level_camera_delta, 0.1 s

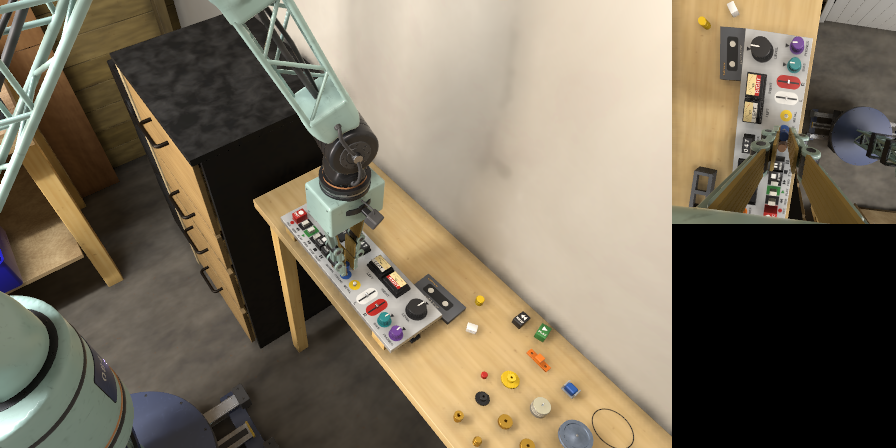R 2 862 600, 0 100 0, -82 0 -57, 16. Base. Camera 947, -2 78 63, 100 2 0

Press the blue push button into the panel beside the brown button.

R500510500500500500493 B500500500
